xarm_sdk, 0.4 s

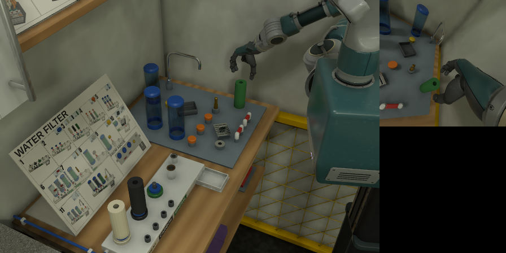R 254 -579 164, 1 1 -100, 78 -63 0, 65, tips 15 7 124, 24 86 126, 7 86 125, -10 40 66, -21 40 59. Base. Camera 282 708 962, 10 -76 -64, -99 -12 -2
arm.set_servo_cartesian([254.0, -579.5, 164.1, -180.0, -0.7, 50.8])
arm.set_gripper_position(573)
arm.move_thumb(15.2, 6.6, 124.3)
arm.move_index(24.2, 86.3, 125.6)
arm.move_middle(6.6, 86.4, 125.4)
arm.move_ring(-9.8, 40.1, 66.1)
arm.move_little(-21.5, 39.6, 59.2)
base.move(0.0, 0.0, 0.0)

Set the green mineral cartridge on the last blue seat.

arm.set_servo_cartesian([253.8, -581.0, 154.1, -180.1, -0.5, 50.8])
arm.move_thumb(15.3, 6.7, 124.3)
arm.move_index(24.2, 85.7, 125.5)
arm.move_middle(6.6, 85.9, 125.4)
arm.move_ring(-9.9, 40.3, 65.9)
arm.move_little(-21.3, 39.6, 58.9)
base.move(0.1, 0.0, 0.0)
